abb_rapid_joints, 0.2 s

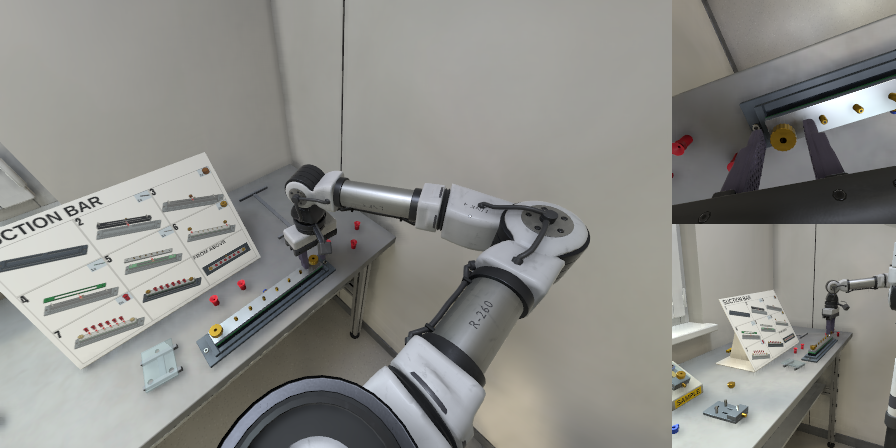R joints 63 97 -94 121 -85 83 -151, 655 -21 63, -1 1 -100, -47 88 1, 39. Torso joints 605. Base. Head -9 46. Camera 250 -13 598, 69 -11 -72, -16 -99 0
MoveAbsJ [63.2,97.3,-94.1,120.9,-85.3,82.7,-150.9], vmax, fine, tool0;
g_MoveTo 39.2;
Set_torso [605.2];
Set_base [0.0,0.0,0.0];
Set_head [-9.1,45.8];

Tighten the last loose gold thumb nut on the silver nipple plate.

g_MoveTo 0.2;
Set_base [-0.1,0.2,0.0];
